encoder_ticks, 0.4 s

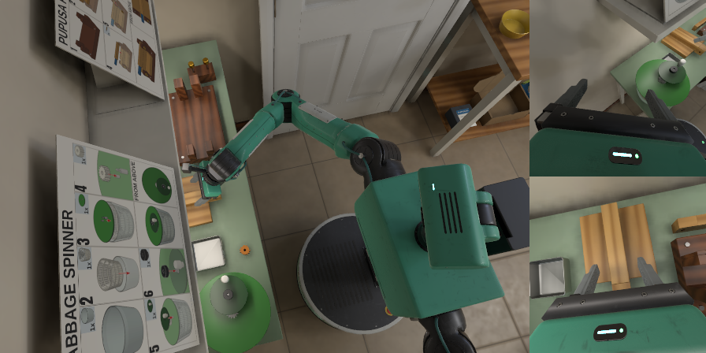R joints 41 55 -30 120 -131 90 41, 605 -341 89, 57 0 -82, 0 -100 0, 72. L joints 67 53 -27 119 -100 88 3, 577 252 325, 63 -44 -64, -70 -69 -21, 110. Torso joints 576. Base. Camera 449 59 1190, -6 -34 -94, -97 23 -2
2512,2673,1702,3408,557,3072,2514,72,2808,2653,1743,3403,905,3048,2081,110,576,0,0,2048

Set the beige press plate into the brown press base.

2544,2635,1680,3346,537,3064,2486,72,2808,2654,1744,3404,905,3048,2081,110,576,0,0,2048
